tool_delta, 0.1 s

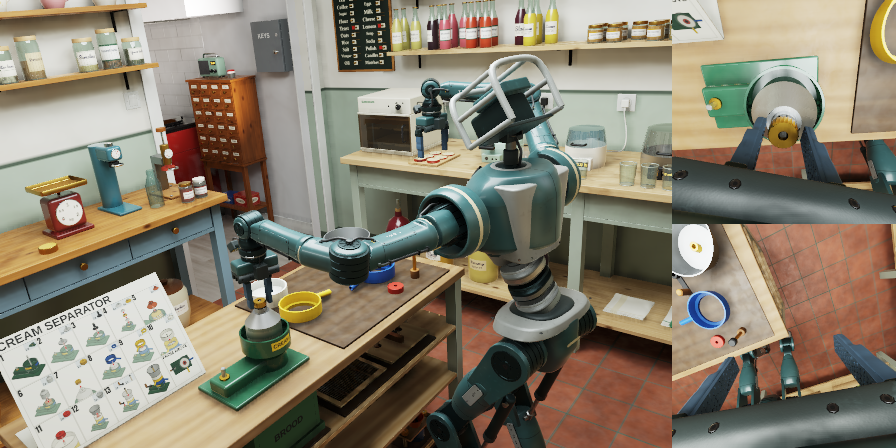R 287 472 1909, 0 100 0, 77 0 64, 110. L -261 671 1299, -2 100 0, 85 2 53, 41. Base. Camera 870, -3 35 94, 100 10 0

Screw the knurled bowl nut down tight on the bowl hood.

L500500500499499494500 B500500500
